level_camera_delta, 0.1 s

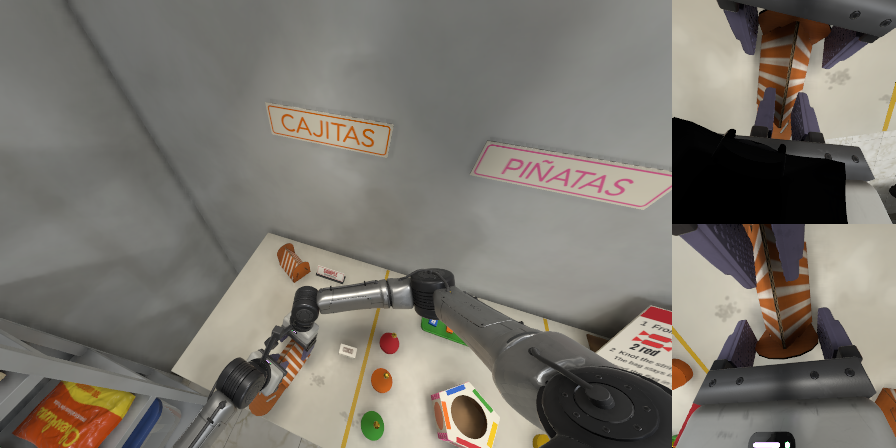R -122 788 194, -24 91 -35, -82 0 58, 75. L -163 769 135, 24 91 34, 81 0 -58, 23. Base. Camera 861, 0 76 65, 100 0 0

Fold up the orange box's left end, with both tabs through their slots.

R500500500500500500497 L499500500500500500508 B500500500
